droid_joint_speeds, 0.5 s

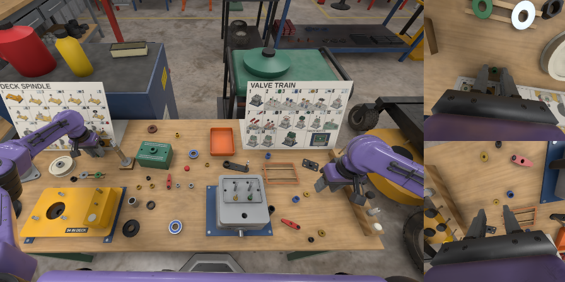R joints 116 92 49 126 -72 -93 62, 374 -371 131, 0 0 -100, -2 100 0, 38. L joints 77 50 70 45 -53 -75 15, 566 517 16, 0 0 -100, -2 100 0, 28. Torso joints 808. Base. Camera 124 1 715, 60 1 -80, 1 -100 0

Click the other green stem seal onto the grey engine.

[0.00, 0.00, 0.00, 0.00, 0.00, 0.00, 0.00, 0.59, 0.00, 0.00, 0.00, 0.00, 0.01, 0.00, 0.00, 1.00, 0.000, 0.000, 0.000, 0.000]
